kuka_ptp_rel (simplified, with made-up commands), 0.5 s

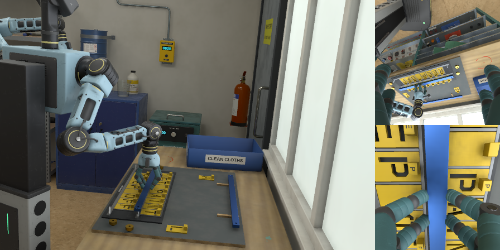R joints -43 0 36 135 24 -96 42, 171 -394 58, 0 -1 -100, 38 -92 1, 17, tips 19 -17 130, 19 17 131, -19 16 130, -19 -17 130. L joints 149 66 -114 132 -44 80 64, 301 140 445, -1 -34 -94, 100 0 -1, 112, tips 19 66 131, 19 -66 131, -19 -66 131, -19 66 131. Torso joints 846. Base. Camera -1061 -1124 652, 88 41 -23, 44 -90 7

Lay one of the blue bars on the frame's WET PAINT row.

R: PTP_REL {A1 0.25, A2 -0.43, A3 -1.59, A4 -3.32, A5 -1.49, A6 3.42, A7 -0.58}
R: GRIP(2.2)
